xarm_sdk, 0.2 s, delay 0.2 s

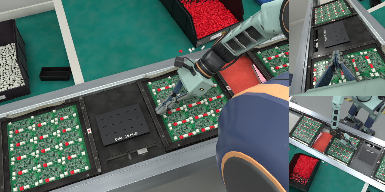R 463 284 67, -21 67 -71, 96 30 0, 0. Base. Camera -141 300 898, 62 4 -78, -1 -100 -6
arm.set_servo_cartesian([463.4, 283.7, 67.2, 179.9, -44.4, 107.3])
arm.set_gripper_position(0)
base.move(0.0, 0.0, 0.0)

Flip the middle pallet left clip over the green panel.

arm.set_servo_cartesian([456.0, 243.8, 103.6, 180.2, -33.1, 106.9])
arm.set_gripper_position(275)
base.move(-0.1, 0.0, 0.0)
